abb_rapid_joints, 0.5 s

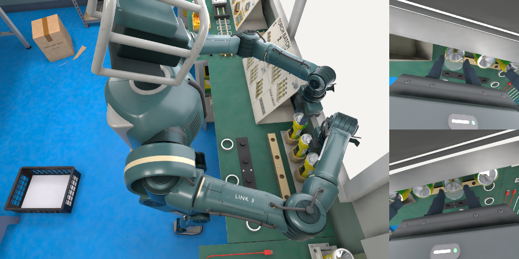R joints 86 22 -94 78 -92 85 -125, 527 -94 195, -1 0 -100, 0 -100 0, 46. L joints 71 18 -70 76 70 -99 54, 527 78 195, -1 0 -100, 0 -100 0, 46. Torso joints 459. Base. Camera 147 -432 1007, -3 52 -86, 100 -5 -7
T_ROB_R: MoveAbsJ [86.4,22.4,-93.8,77.7,-91.7,84.6,-124.6], vmax, fine, tool0;
T_ROB_R: g_MoveTo 45.6;
T_ROB_L: MoveAbsJ [71.3,18.0,-70.0,76.4,69.7,-99.2,53.8], vmax, fine, tool0;
T_ROB_L: g_MoveTo 45.6;
Set_torso [459.1];
Set_base [0.0,0.0,0.0];

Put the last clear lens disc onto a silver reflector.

T_ROB_R: MoveAbsJ [86.0,21.0,-93.9,74.3,-92.1,84.1,-126.6], vmax, fine, tool0;
T_ROB_R: g_MoveTo 42.6;
T_ROB_L: MoveAbsJ [71.8,16.5,-70.3,72.5,68.9,-98.2,51.5], vmax, fine, tool0;
T_ROB_L: g_MoveTo 42.6;
Set_base [0.2,-0.1,0.0];
